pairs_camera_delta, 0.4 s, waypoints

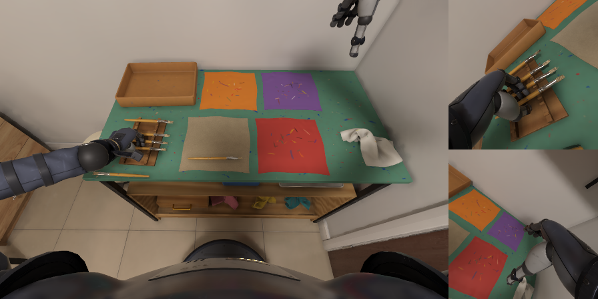R 262 -248 421, 0 53 85, 0 -85 53, 96, tips 15 -12 123, 21 106 124, 4 106 125, -13 107 122, -28 104 102. L -308 -5 706, 1 37 93, -6 93 -37, 18, tips 15 -30 124, 24 -63 125, 6 -63 125, -10 -40 66, -21 -39 59. Base. Head 0 58. Camera 1403, 0 -53 -85

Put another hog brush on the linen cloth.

R: position x=+0 y=+0 z=+0 | L: position x=+0 y=+0 z=+1 rotation rx=-0.1 ry=+0.0 rz=+0.0 grip=-10 thumb thumb_x=+0 thumb_y=-6 thumb_z=+0 index index_x=+0 index_y=+6 index_z=+0 middle middle_x=+0 middle_y=+7 middle_z=+0 ring ring_x=+0 ring_y=+0 ring_z=+0 little little_x=+0 little_y=+0 little_z=+0 | base forward=+0 left=+0 turn_left=+0.0 | head pan=+0.1 tilt=+0.0
